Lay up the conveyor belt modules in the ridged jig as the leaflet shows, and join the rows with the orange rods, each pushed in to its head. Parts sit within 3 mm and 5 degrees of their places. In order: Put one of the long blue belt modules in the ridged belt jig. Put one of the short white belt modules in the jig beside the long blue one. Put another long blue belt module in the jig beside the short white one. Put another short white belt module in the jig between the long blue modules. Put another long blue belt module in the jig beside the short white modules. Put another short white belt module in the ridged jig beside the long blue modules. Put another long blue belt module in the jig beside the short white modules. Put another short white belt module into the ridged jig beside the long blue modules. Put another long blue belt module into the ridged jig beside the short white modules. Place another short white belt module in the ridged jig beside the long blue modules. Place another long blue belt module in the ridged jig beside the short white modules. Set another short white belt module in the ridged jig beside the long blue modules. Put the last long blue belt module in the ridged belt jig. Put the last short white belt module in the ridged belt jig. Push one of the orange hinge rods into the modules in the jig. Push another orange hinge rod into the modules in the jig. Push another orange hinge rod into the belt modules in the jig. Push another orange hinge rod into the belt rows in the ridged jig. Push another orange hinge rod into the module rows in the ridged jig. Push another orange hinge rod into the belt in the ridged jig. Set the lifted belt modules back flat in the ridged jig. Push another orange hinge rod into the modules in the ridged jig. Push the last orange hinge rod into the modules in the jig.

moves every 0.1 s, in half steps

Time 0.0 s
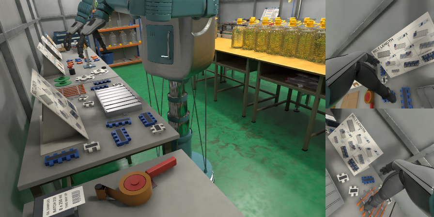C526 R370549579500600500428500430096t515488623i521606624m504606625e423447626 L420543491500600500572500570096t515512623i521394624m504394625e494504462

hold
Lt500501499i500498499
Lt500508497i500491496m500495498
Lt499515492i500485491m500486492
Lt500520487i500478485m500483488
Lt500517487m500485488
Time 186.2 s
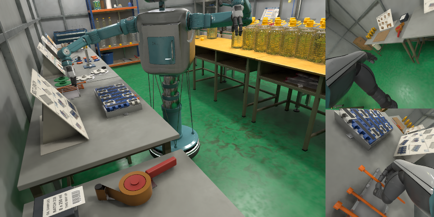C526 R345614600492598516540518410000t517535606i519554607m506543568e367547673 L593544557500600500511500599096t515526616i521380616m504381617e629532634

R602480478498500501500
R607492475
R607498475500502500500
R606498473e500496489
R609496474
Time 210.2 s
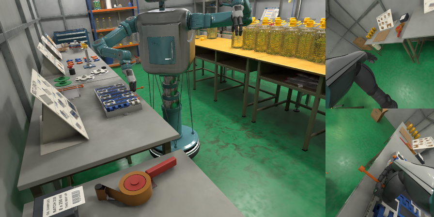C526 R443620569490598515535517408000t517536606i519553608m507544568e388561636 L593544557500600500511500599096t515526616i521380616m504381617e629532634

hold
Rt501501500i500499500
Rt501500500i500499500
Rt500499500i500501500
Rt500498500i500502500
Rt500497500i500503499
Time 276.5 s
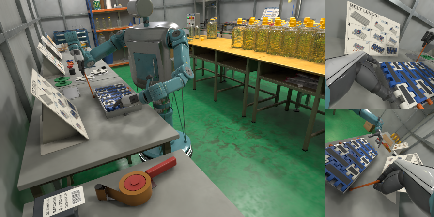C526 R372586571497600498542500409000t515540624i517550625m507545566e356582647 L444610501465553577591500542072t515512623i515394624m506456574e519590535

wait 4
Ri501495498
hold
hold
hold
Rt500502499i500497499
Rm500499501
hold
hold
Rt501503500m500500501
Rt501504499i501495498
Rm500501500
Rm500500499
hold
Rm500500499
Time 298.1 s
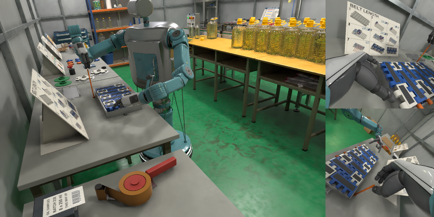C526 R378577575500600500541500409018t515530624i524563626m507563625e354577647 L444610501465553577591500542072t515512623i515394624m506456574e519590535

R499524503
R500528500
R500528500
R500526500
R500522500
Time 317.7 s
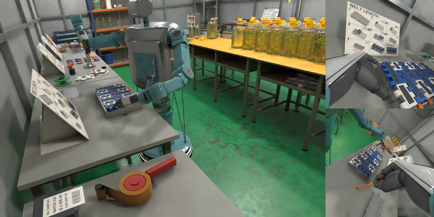C526 R370564619500600500541500409000t516544624i524549625m507551625e351562693 L444610501465553577591500542072t515512623i515394624m506456574e519590535

R500518500
R502532499499500503500
R502542499501500506500
R502550499502500510500
R503556497503500512500
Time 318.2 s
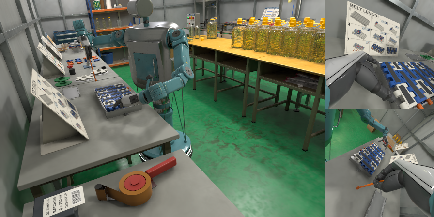C526 R370573619496600500541502409000t516544624i524549625m506551625e353562699 L444610501465553577591500542072t515512623i515394624m506456574e519590535

R503554497500500511500
R501548497501500508500
R502538499
R501526497e504506509
R499516498e502516499
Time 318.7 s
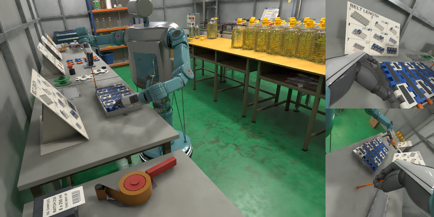C526 R370585618490599502541506409000t516544624i524549625m506551625e355561704 L444610501465553577591500542072t515512623i515394624m506456574e519590535

R500510500e501522497
Re500514496
hold
hold
hold
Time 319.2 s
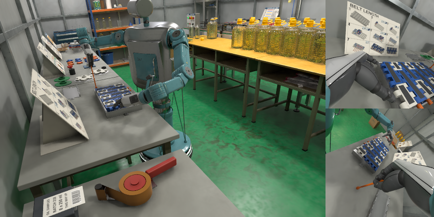C526 R370586618490599502541506409000t516544624i524549625m506551625e355564703 L444610501465553577591500542072t515512623i515394624m506456574e519590535

hold
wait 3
R500502500
hold
hold
hold
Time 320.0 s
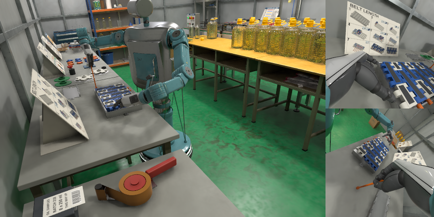C526 R370586618490599502541506409000t516544624i524549625m506551625e355564704 L444610501465553577591500542072t515512623i515394624m506456574e519590535

hold
R500502500
hold
R500502500
R500502500
R500502500
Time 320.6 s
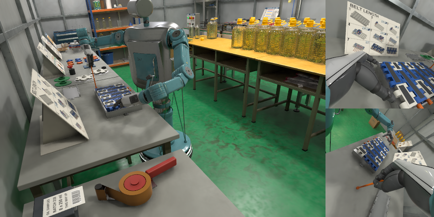C526 R370587618490599502541506409000t516544624i524549625m506551625e355564704 L444610501465553577591500542072t515512623i515394624m506456574e519590535

R500502500
R500502500
R500502500
hold
R500502500
hold
hold
R500502500
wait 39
R500502500
hold
hold
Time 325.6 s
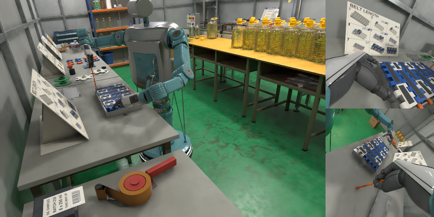C526 R370587618490599501541506409000t515544624i524549625m506550625e356565704 L444610501465553577591500542072t515512623i515394624m506456574e519590535

R500504500
hold
hold
Ri499498500
hold
Rm500498499
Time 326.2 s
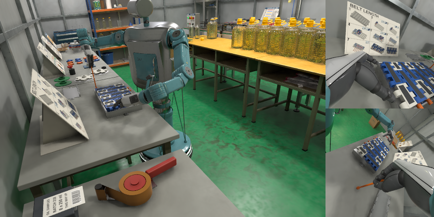C526 R370587618490599501541506409000t515544624i523549625m506550625e356565704 L444610501465553577591500542072t515512623i515394624m506456574e519590535

hold
Rt500502499
Ri500498499
hold
hold
hold
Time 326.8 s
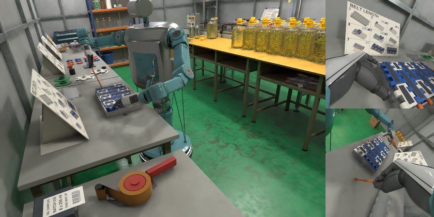C526 R370588618490599502541506409000t515543624i523546624m506549625e356565704 L444610501465553577591500542072t515512623i515394624m506456574e519590535

hold
hold
R500494500t502504499
R500484500
R500472500501504502500
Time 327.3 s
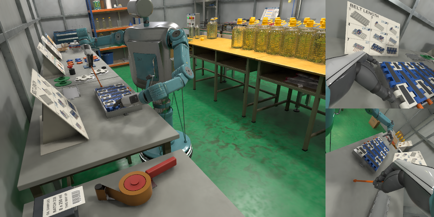C526 R370586618490599502541506409000t513543624i523545624m507549625e355564704 L444610501465553577591500542072t515512623i515394624m506456574e519590535

R499460498501508502500t502504499i500501500
R494448492500512500500
R489440485500516500500t503505499i500502500
R481438478501518502500i500501500
R476442471501518502500t503503500i501504501m500499500
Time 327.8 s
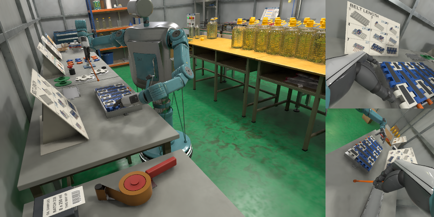C526 R367572616489599503530506405000t512543624i522545624m507550625e351564693 L444610501465553577591500542072t515512623i515394624m506456574e519590535

R478454470501512502500
R483464475
R487476484t503501499i501504501
R492486491e497488488
R496494495t503502499
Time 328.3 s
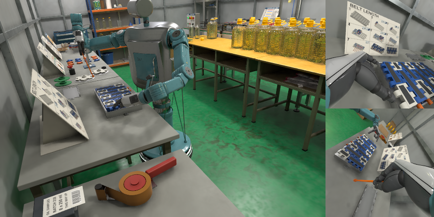C526 R363564610489599505525507403000t513542624i523546624m507551626e348563680 L444610501465553577591500542072t515512623i515394624m506456574e519590535

Rt503504499i500502500
Rt503506499m499497498
R499500498500502500500
Rt503505499
Rt503503499i501503501m500498499
